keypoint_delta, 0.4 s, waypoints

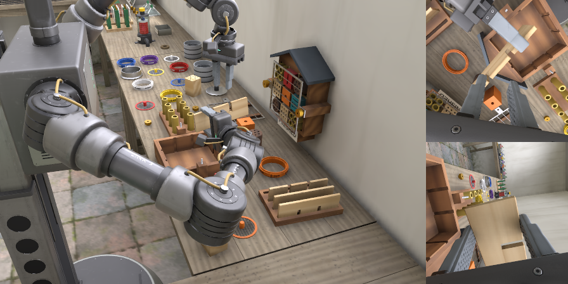R -21 577 1022, -47 10 88, -11 -99 5, 59. L 28 468 1049, 0 100 0, -83 0 56, 30. Base. Camera 1585, 0 54 84, 100 0 0

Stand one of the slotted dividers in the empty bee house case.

R502510498493468505510486497 L500500501518500516482500484 B500500500
